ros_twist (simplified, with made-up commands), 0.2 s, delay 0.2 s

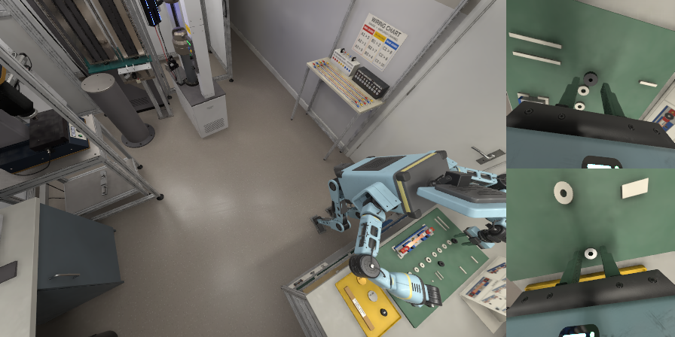R 492 -329 845, 0 -1 -100, 100 0 0, 35. L 487 225 880, 0 0 -100, 100 0 0, 40. Base. Camera 24 -1031 1997, -42 26 -87, 46 89 5

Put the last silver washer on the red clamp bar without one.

right_twist: {linear: {x: 0.000, y: 0.000, z: 0.000}, angular: {x: 0.00, y: 0.00, z: 0.00}}
right_gripper: {position: 0.035}
left_twist: {linear: {x: -0.001, y: -0.001, z: -0.006}, angular: {x: 0.00, y: 0.00, z: 0.00}}
left_gripper: {position: 0.040}
cmd_vel: {linear: {x: 0.000, y: 0.000}, angular: {z: 0.00}}
